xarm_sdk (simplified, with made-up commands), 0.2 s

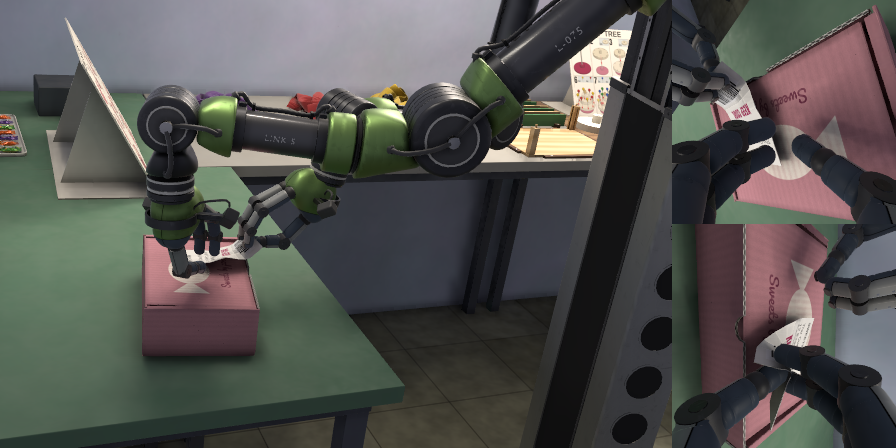R 539 27 117, 78 22 -59, 57 16 81, 0, tips 0 -5 144, 12 2 145, -12 4 145. L 612 106 121, -34 -53 -78, 31 71 -63, 11, tips 0 15 146, 12 -15 147, -12 -13 147. Base. Camera 662 1207 650, -19 -90 -38, -98 16 13
right.set_servo_cartesian([539.2, 26.9, 116.5, 126.2, -0.2, 105.7])
right.set_gripper_position(0)
right.move_thumb(0.0, -4.6, 143.6)
right.move_index(11.5, 1.8, 145.5)
right.move_middle(-11.5, 4.2, 144.7)
left.set_servo_cartesian([612.4, 105.5, 121.0, -141.1, -4.4, 152.7])
left.set_gripper_position(77)
left.move_thumb(0.0, 14.5, 145.6)
left.move_index(11.5, -14.8, 146.6)
left.move_middle(-11.5, -13.2, 146.9)
base.move(0.0, 0.0, 0.0)

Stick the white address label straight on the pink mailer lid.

right.set_servo_cartesian([539.1, 27.0, 116.6, 126.2, -0.2, 105.7])
right.set_gripper_position(1)
right.move_thumb(0.0, 7.1, 137.6)
right.move_index(11.5, -5.2, 142.1)
right.move_middle(-11.5, -5.7, 140.8)
left.set_servo_cartesian([616.5, 102.1, 116.0, -142.1, -4.8, 152.8])
left.set_gripper_position(14)
left.move_thumb(0.0, 9.5, 145.5)
left.move_index(11.5, -9.8, 146.6)
left.move_middle(-11.5, -7.1, 146.9)
